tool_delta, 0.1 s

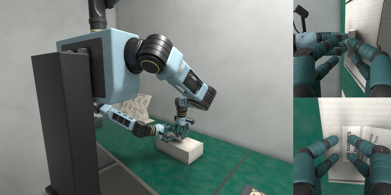R 222 423 896, 5 100 5, -74 7 -67, 14, tips 19 -14 131, 19 17 132, -19 18 132, -19 -14 131. L 141 375 820, 83 34 44, -26 94 -23, 13, tips 19 15 131, 19 -14 131, -19 -14 131, -19 26 135. Base. Camera 1337, 0 19 98, 100 2 0

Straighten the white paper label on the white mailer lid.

R503499514502500500497t500500500i500496500m500498500r500500500 L501501497499499500501t500500500i500499500m500498500r500482493 B500500500
